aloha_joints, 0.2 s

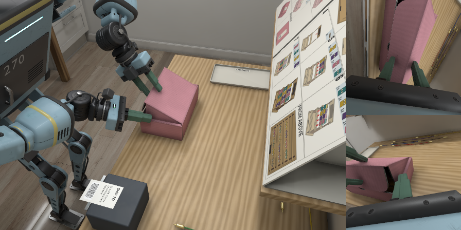R joints 105 37 -105 116 -4 -58 95, 582 -62 80, 87 36 -33, 39 -92 0, 0. L joints 143 10 -122 101 76 -60 8, 566 30 118, 54 2 -84, 84 3 54, 40. Torso joints 414. Base. Camera 879 -624 682, -26 68 -69, 95 32 -3
[2.489, 0.179, -2.132, 1.761, 1.334, -1.051, 0.140, 0.37, 1.835, 0.640, -1.828, 2.033, -0.063, -1.009, 1.663, 0.00, 0.414, 0.000, 0.000, 0.000]

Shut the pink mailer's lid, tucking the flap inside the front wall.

[2.483, 0.179, -2.134, 1.746, 1.332, -1.046, 0.130, 0.36, 1.835, 0.637, -1.832, 2.026, -0.051, -1.004, 1.659, 0.00, 0.413, 0.000, 0.000, 0.000]
